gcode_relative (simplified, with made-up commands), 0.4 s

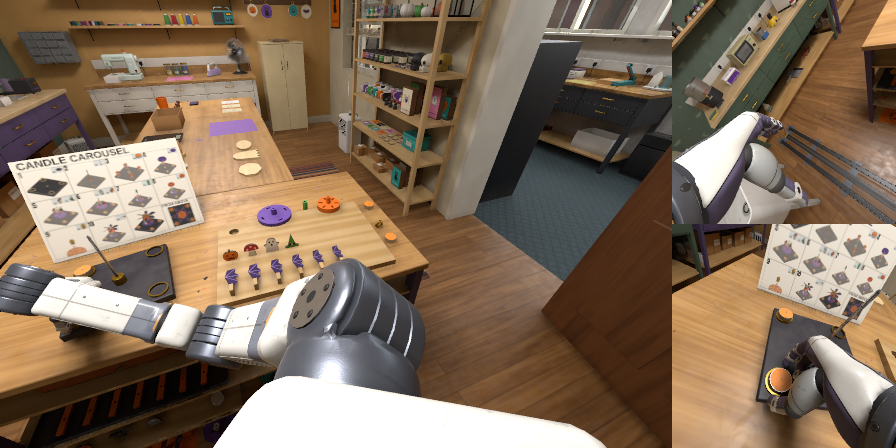R 713 -339 42, 24 15 -96, 44 -90 -3, 32, tips 15 15 124, 15 80 125, 7 44 70, -10 40 61, -22 40 56. L 555 313 248, 0 0 -100, -100 0 0, 96, tips 15 12 123, 21 -106 124, 4 -106 125, -13 -107 122, -28 -104 102. Base. Head -81 37. Camera 64 -86 577, 13 -78 -61, -99 -16 0

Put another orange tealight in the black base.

T1 G91 G1 X-29.2 Y-18.0 Z30.2 A0.0 B0.0 C0.0 S31.8
T1 M100 (middle) 0.0 -0.6 1.2
T1 M100 (ring) 0.4 -0.2 2.8
T1 M100 (little) -0.2 -0.2 1.0
